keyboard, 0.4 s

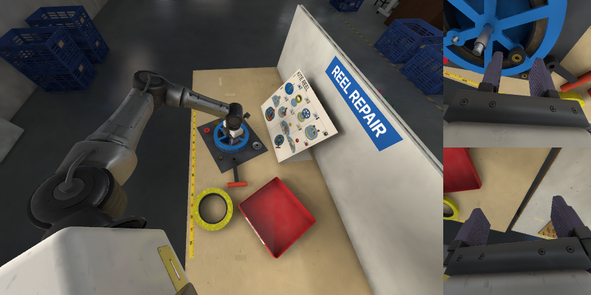R 398 380 -190, 0 100 0, 61 0 -79, 94. L 53 646 429, 0 100 -1, 53 0 -85, 42. Head 52 60. Camera 741, 0 87 49, 100 0 0

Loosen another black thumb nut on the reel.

L> f8
